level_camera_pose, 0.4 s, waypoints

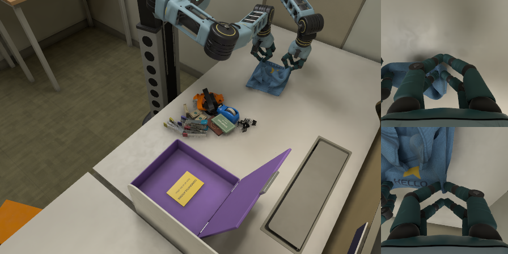R 323 731 1023, 22 97 14, -85 12 52, 0, tips 19 -11 129, 19 6 128, -19 5 128, -19 -6 128. L 442 733 960, 4 98 20, 85 7 -52, 0, tips 19 3 132, 19 -7 133, -19 -17 130, -19 0 131. Base. Camera 1563, 0 77 64, 100 0 0
R581683506522597514415512552000t500500500i500500500m500500500r500500500 L611683490504598520585507448000t500500500i500500500m500500500r500500500 B500500500

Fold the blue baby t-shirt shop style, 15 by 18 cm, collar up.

R578669503521596517414510551000t500513495i500483491m500485492r500516491 L608669488507597523586505450000t500482489i500529481m500525488r500476484
